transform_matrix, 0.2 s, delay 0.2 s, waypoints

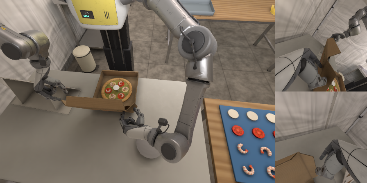R 530 -84 1111, 2 45 -89, 63 -70 -34, 15, tips 15 29 134, 17 73 135, 7 48 78, -11 44 71. L 560 230 1080, -87 -36 -34, -42 89 15, 20, tips 14 -25 134, 16 -76 135, 7 -47 80, -11 -44 71. Base. Camera 787 313 1603, -54 -10 -84, -13 99 -3
right matrix: 0.777 0.629 0.016 0.530 0.556 -0.698 0.450 -0.084 0.294 -0.341 -0.893 1.111; gripper: 0.015; thumb: 0.015 0.029 0.134; index: 0.017 0.073 0.135; middle: 0.007 0.048 0.078; ring: -0.011 0.044 0.071
left matrix: -0.248 -0.425 -0.871 0.560 -0.277 0.892 -0.356 0.230 0.928 0.153 -0.339 1.080; gripper: 0.020; thumb: 0.014 -0.025 0.134; index: 0.016 -0.076 0.135; middle: 0.007 -0.047 0.080; ring: -0.011 -0.044 0.071
base: 0.000 0.000 0.000

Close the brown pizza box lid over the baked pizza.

right matrix: 0.723 0.635 -0.273 0.500 0.675 -0.566 0.472 -0.088 0.145 -0.526 -0.838 1.115; gripper: 0.019; thumb: 0.015 0.026 0.134; index: 0.017 0.075 0.135
left matrix: -0.303 -0.434 -0.848 0.546 -0.284 0.891 -0.355 0.230 0.910 0.134 -0.393 1.084; thumb: 0.014 -0.026 0.134; middle: 0.006 -0.047 0.080
base: -0.001 -0.001 0.000
